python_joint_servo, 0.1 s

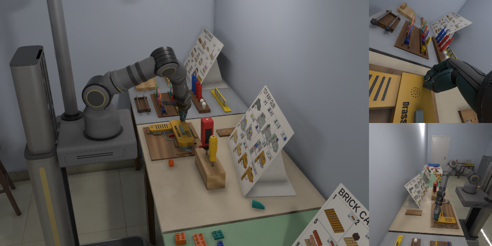R joints 13 60 44 108 -40 -1 -11, 424 288 54, -9 15 -98, 51 86 8, 2, tips 12 33 104, 20 48 105, 5 46 105. Torso joints 582. Base. Camera 91 -1343 901, 18 87 -46, 98 -21 -1
arm.servo_j([0.232, 1.055, 0.766, 1.885, -0.705, -0.018, -0.197])
arm.gripper.move(0.002)
arm.move_thumb(0.012, 0.033, 0.104)
arm.move_index(0.020, 0.048, 0.105)
arm.move_middle(0.005, 0.046, 0.105)
torso.move(0.582)
base.move(0.000, 0.000, 0.000)

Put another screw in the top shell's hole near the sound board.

arm.servo_j([-0.043, 0.874, 0.519, 1.933, -0.586, -0.146, -0.151])
arm.gripper.move(0.000)
arm.move_thumb(0.013, 0.036, 0.103)
arm.move_index(0.019, 0.045, 0.104)
